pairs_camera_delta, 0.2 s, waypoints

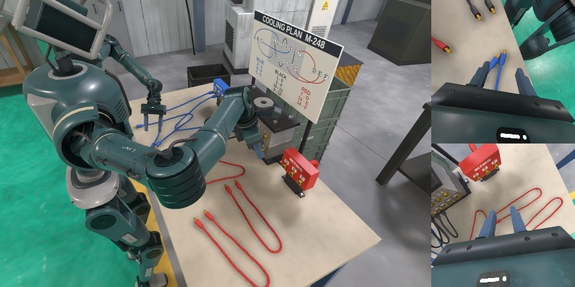R 135 22 754, 38 66 65, 13 66 -74, 31. L -305 -69 1166, -7 99 12, -99 -7 7, 56. Base. Camera 808, 1 -75 -67

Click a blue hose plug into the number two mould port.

R: position x=+0 y=+0 z=+0 | L: position x=-2 y=+12 z=+5 rotation rx=+0.0 ry=+1.9 rz=+1.6 | base forward=+0 left=+0 turn_left=+0.0
